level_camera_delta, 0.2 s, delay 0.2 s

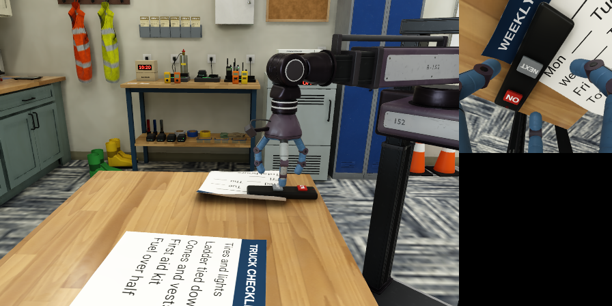R 127 303 773, 0 100 0, 6 0 100, 88, tips 0 -52 147, 45 26 147, -45 26 147. Camera 1260, 0 31 95, 100 -1 0

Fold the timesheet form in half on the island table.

R534499497500497500501t500500500i500500500m499500500
